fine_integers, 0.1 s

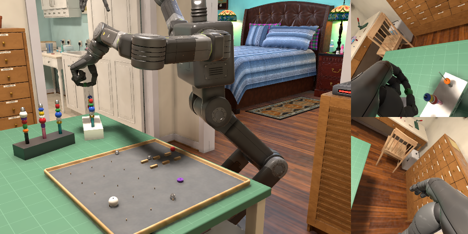R 418 -371 478, 0 0 -100, 100 0 0, 96, tips 15 -12 123, 21 106 124, 4 106 125, -13 107 122, -28 104 102. L 492 58 180, 0 0 -100, -90 43 0, 2, tips 18 -34 106, 18 -58 108, 6 -45 63, -10 -43 56, -22 -42 51. Base. Camera 479 1350 423, -24 -93 -28, -97 26 -1
41756,-37094,47826,22209,22213,49,9600,1494,-1203,12307,2111,10564,12424,395,10632,12533,-1255,10668,12163,-2815,10435,10223,49242,5847,18005,-16790,26551,64,194,1786,-3415,10580,1841,-5758,10762,612,-4461,6334,-1044,-4341,5558,-2201,-4183,5075,0,0,0

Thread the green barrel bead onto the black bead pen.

41755,-37089,47816,22201,22209,54,9600,1492,-1200,12307,2113,10562,12425,393,10631,12533,-1256,10666,12164,-2816,10434,10224,48896,1121,17197,-16791,26501,29,0,1832,-3792,10415,1929,-5291,10519,613,-4463,6326,-1020,-4289,5569,-2131,-4094,5146,-16,17,0
